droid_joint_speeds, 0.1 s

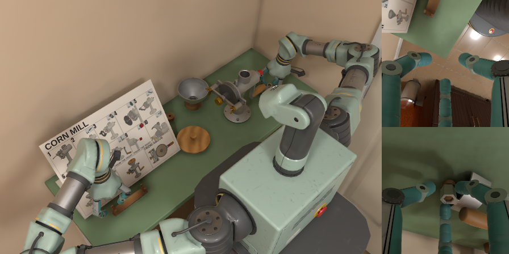R joints 67 76 -87 83 -112 71 78, 456 -546 33, 17 4 -99, -1 100 4, 34, tips 0 -25 147, 22 12 146, -22 12 146. L joints 84 66 -74 131 -127 124 -99, 357 300 210, -1 0 -100, -52 -85 1, 45, tips 0 30 146, 26 -15 147, -26 -15 147. Torso joints 383. Base. Camera -187 478 1227, 46 -41 -79, -67 -75 0

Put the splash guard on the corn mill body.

[0.00, 0.00, 0.00, 0.02, -0.01, 0.01, 0.02, 0.81, 0.000, 0.026, 0.000, -0.020, -0.015, -0.004, 0.016, -0.005, 0.005, 0.00, 0.00, 0.00, 0.00, 0.00, 0.00, 0.00, 0.69, 0.000, 0.000, 0.000, 0.000, 0.000, 0.000, 0.000, 0.000, 0.000, 0.001, 0.000, 0.000, 0.00]
